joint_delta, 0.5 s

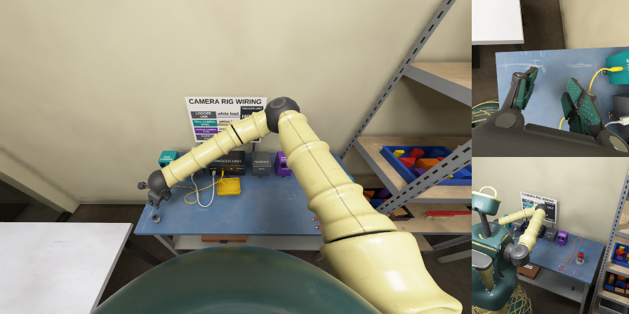R joints 95 -5 66 106 -118 -49 57, 514 370 102, 20 42 -89, 93 -38 3, 55. Torso joints 731. Base. Camera 131 0 781, 70 0 -72, 0 -100 0

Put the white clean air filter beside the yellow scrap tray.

R495516475546522602329500 B500500500
